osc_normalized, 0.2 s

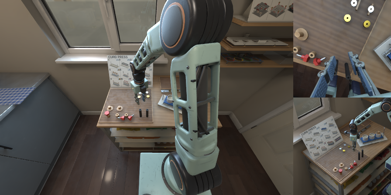R 450 181 1005, 0 -1 -100, 59 -81 1, 40. Base. Camera -2 136 1561, 65 0 -76, 1 -100 0

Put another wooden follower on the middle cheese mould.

[-0.002, 0.286, -0.036, 0.000, 0.000, 0.000, 0.42, 0.000, 0.000, 0.000]
